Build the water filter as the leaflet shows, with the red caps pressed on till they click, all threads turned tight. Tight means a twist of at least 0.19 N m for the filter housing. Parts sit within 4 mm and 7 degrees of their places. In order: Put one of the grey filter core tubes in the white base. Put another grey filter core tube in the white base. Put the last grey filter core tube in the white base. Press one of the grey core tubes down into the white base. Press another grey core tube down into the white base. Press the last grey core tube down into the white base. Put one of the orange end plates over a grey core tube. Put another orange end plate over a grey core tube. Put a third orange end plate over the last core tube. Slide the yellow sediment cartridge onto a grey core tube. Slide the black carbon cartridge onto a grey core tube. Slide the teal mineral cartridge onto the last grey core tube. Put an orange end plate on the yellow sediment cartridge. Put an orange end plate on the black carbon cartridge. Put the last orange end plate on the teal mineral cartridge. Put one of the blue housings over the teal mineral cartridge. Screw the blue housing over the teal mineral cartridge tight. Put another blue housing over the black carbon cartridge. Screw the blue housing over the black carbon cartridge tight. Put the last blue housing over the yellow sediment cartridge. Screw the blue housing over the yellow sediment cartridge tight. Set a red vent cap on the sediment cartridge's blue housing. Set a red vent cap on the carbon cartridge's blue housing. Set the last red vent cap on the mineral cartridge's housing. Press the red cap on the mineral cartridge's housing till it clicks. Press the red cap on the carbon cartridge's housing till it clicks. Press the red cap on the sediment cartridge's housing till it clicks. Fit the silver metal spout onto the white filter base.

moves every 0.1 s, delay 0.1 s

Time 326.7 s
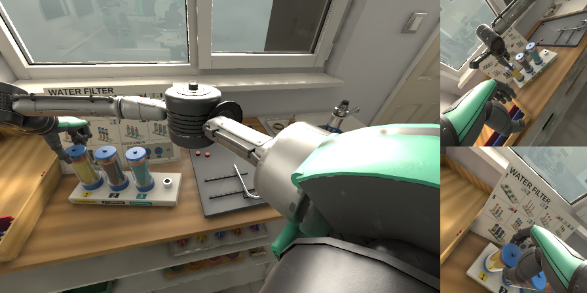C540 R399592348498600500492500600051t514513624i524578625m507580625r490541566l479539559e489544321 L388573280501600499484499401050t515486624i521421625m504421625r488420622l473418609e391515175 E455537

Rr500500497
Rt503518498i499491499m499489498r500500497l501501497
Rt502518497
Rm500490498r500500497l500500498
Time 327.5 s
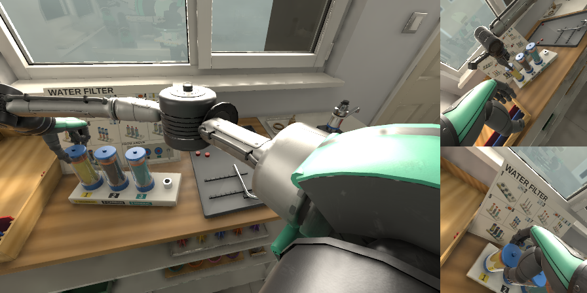C540 R399592348498600500499500600049t511514624i524577626m507578625r490541558l479540553e487544319 L388573280501600499484499401050t515486624i521421625m504421625r488420622l473418609e391515175 E455537

Rt506519498r500501498l500501498
hold
Rt508518498r500501499l500501499
hold
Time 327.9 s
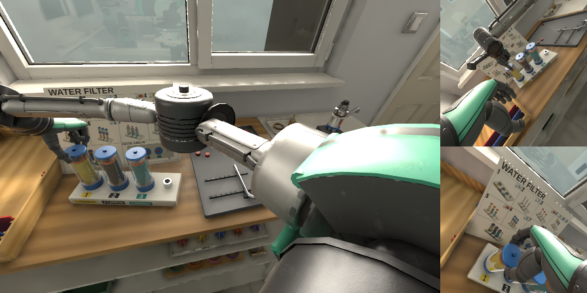C540 R399592348498600501503499600049t510514624i525576626m507578625r490542556l478541551e486544318 L388573280501600499484499401050t515486624i521421625m504421625r488420622l473418609e391515175 E455537

hold
R501499500t505511499i499495499m499494499
Rt501502500i500499500m500499500
R500498500500500500500t500499500i500501500m500501500
Rt500499500i500502500m500502500
R500497500t500498500i499502500m500502500
R500496500t500498500i500503500m500503500
R500488500t502494500i500508500m500506500r500498502l500499501
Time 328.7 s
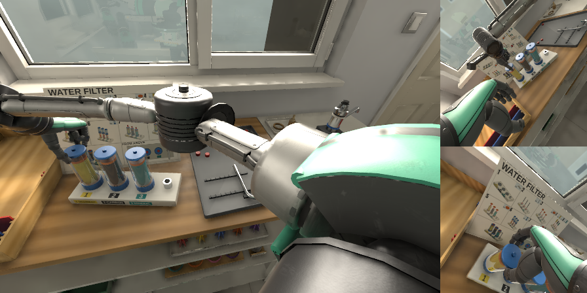C540 R399592348498600501502499600054t510511624i525578626m507580626r490543556l478542551e485544318 L388573280501600499484499401050t515486624i521421625m504421625r488420622l473418609e391515175 E455537

R501479501t505504500i499496500m499496500r500498510l501497509
R505473504t505511500i499489500m499489500
R512475508t503512500m500488500
R527482515500501500500t501511500i500495500m500494500e524491522
